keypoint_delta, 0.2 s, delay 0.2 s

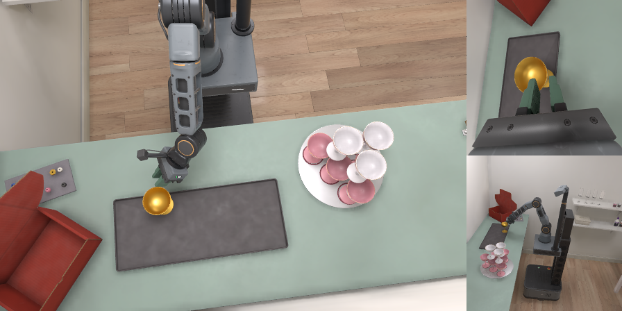R -218 1003 198, -57 71 -41, -37 23 90, 20. Base. Camera 1165, 0 96 26, 100 0 0

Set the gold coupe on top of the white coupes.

R477529486502500497500500496 B500500500
